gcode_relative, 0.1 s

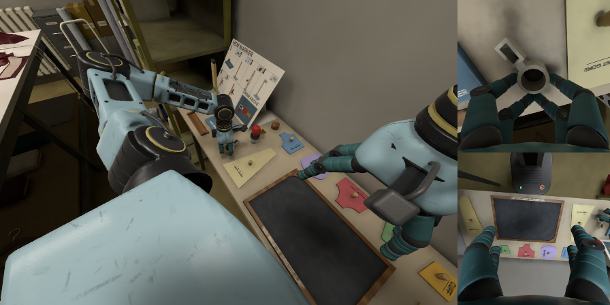R 284 24 340, 0 0 -100, 0 100 0, 112, tips 19 -66 131, 19 66 131, -19 66 131, -19 -66 131. L 321 412 25, 0 0 -100, -42 -91 0, 42, tips 19 28 131, 19 -30 131, -19 -5 131, -19 7 131. Base. Camera 95 62 561, 34 49 -80, 82 -58 0

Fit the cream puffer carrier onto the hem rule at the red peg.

T2 G91 G1 X0.4 Y0.2 Z0.9 A0.0 B0.0 C0.0 S23.7
T2 M100 (thumb) 0.0 -6.1 -3.2
T2 M100 (index) 0.0 8.6 -5.3
T2 M100 (middle) 0.0 6.8 -7.4
T2 M100 (ring) 0.0 -7.2 -6.8
